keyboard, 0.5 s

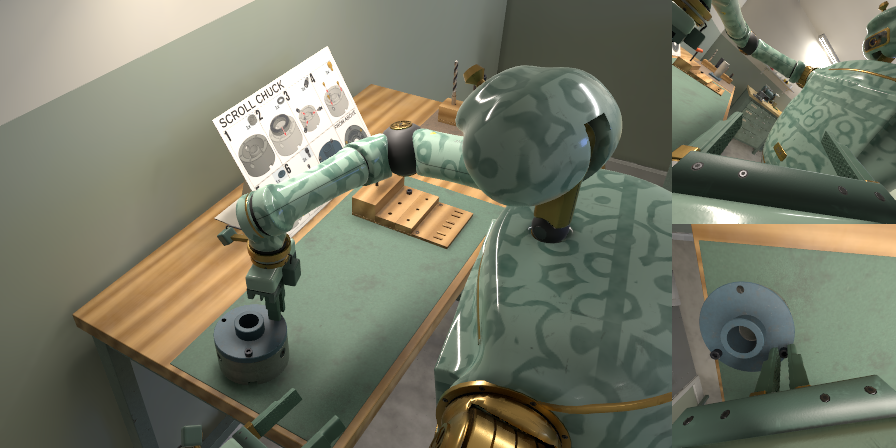R -122 809 795, 0 100 0, 27 0 96, 12. L -49 723 520, 73 -21 65, 51 -47 -72, 110. Base. Camera 897, -1 62 79, 100 2 0

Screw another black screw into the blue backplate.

R> f1 e60 x12
